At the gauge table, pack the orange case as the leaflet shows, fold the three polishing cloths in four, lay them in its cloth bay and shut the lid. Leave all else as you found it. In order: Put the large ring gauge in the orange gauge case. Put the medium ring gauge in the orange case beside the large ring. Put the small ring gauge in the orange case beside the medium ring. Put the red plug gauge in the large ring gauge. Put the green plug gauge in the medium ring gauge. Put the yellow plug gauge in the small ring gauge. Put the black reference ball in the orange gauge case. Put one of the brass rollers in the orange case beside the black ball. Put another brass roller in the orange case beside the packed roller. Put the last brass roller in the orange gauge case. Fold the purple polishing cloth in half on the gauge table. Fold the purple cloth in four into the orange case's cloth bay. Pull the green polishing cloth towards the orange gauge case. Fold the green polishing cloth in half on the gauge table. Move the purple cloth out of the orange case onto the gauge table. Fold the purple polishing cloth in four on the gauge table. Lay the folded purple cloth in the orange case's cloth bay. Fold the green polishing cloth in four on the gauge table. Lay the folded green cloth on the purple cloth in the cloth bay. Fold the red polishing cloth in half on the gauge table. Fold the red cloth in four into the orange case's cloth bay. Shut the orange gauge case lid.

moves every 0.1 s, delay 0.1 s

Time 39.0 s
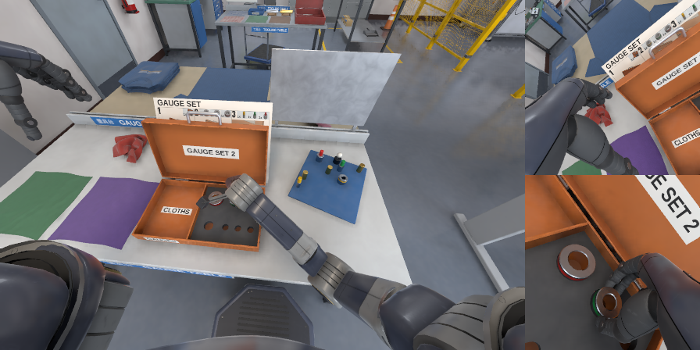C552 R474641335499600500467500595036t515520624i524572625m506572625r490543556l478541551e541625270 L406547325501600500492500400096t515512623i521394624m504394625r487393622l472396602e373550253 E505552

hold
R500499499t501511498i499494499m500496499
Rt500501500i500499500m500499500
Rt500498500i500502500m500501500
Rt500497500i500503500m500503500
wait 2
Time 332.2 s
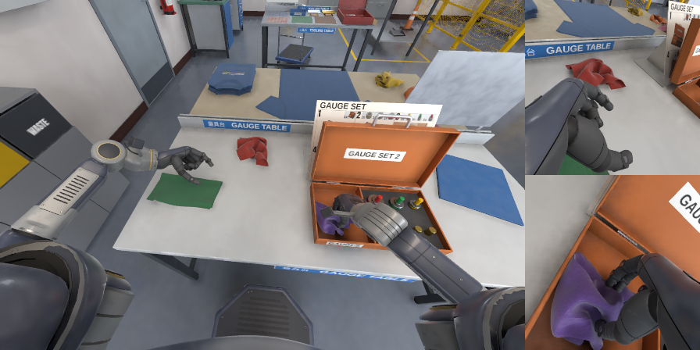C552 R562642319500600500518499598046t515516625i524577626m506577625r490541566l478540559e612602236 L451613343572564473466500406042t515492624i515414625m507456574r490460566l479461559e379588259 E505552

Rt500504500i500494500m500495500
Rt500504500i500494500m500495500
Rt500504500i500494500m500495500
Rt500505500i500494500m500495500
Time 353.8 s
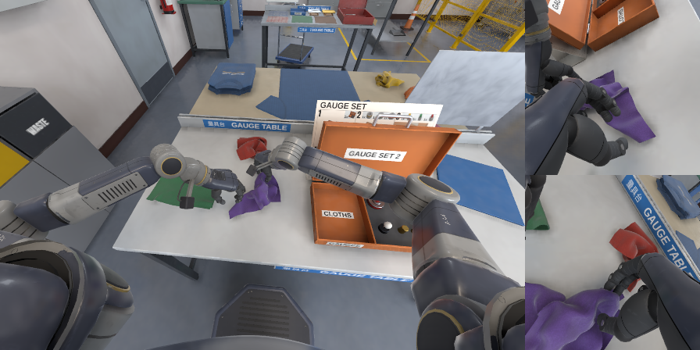C552 R499633356500600499452500588032t515523624i524570626m506570625r490541566l479539560e584586301 L471630327500600500404500473031t515476624i523430625m506430625r490460566l479461560e382578279 E505552

R512482486500506500500
R516487481500509500500
R519490477500512500500 L501499498
R519493475500513499500
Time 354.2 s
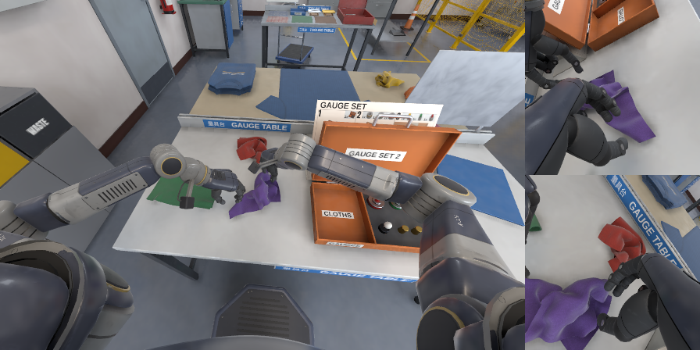C552 R505626350500600500463500593032t515523624i524570626m506570625r490541566l479539560e589583299 L471630327500600500404500473031t515476624i523430625m506430625r490460566l479461560e382578279 E505552

R518497476500513499500
R516501479500513500500e508503493
R514504481499512500500
R510505485499510500500
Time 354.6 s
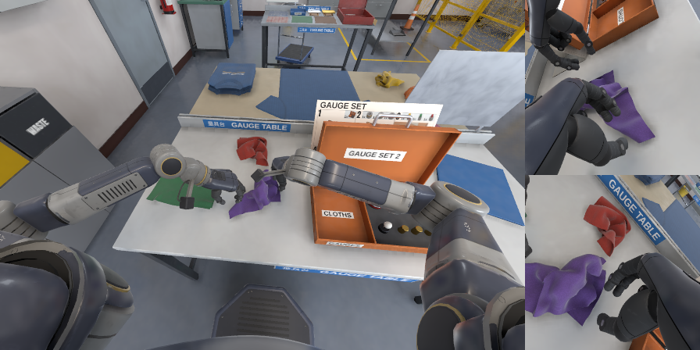C552 R513625340500600500482500598032t515523624i524570626m506570625r490541566l479539560e593585295 L471630327500600500404500473031t515476624i523430625m506430625r490460566l479461560e382578279 E505552

R507505489500507500500
R504503493500504499500
hold
hold
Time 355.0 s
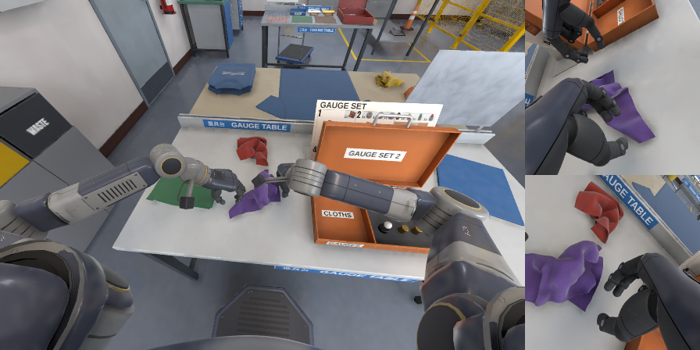C552 R515627336500600500491500600032t515523624i524570626m506570625r490541566l479539560e594587294 L471629327500600500404500473031t515476624i523430625m506430625r490460566l479461560e382578279 E505552

R500499499500500500500
hold
L502501499t500497500i500502500m500502500
L503505497500497500500t500490498i500505499m500505498r500500498l500500498e501500501
L505509496500495500500t500496499i500502499m500502499r500499500l501500500e500501500
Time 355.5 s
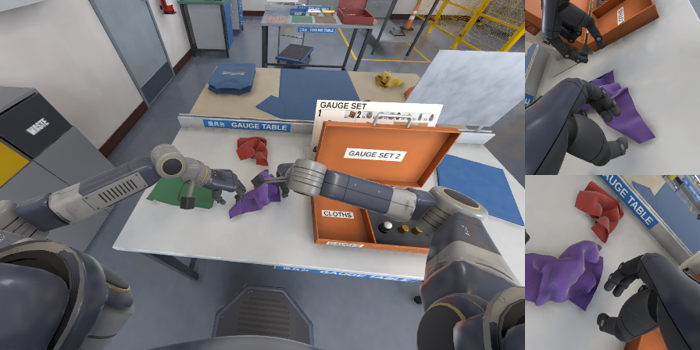C552 R515627336500600499491501600032t515523624i524570626m506570625r490541566l479539560e594587294 L472630327500600500404500472029t515475624i523431625m506431625r490460566l479461560e382578279 E505552

L507511495501494500500t501489497i500506498m500506498r500500498l500500498
L508513495500494500500t500504501i500499500m500499501r500500501l500500501
R501500499 L506514496500495500500i500499501l500500501
L504515497500496500500t499507502
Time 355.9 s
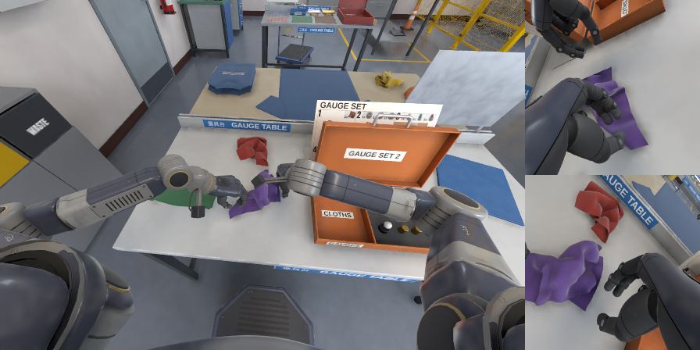C552 R515627336500600499491501600032t515523624i524570626m506570625r490541566l479539560e594587294 L475636325500600500407500464018t516468623i523435624m506435624r490460565l478461559e382580279 E505552

L502515498500496500500
L501515498501497500500
L500513499
L500510499500499500500
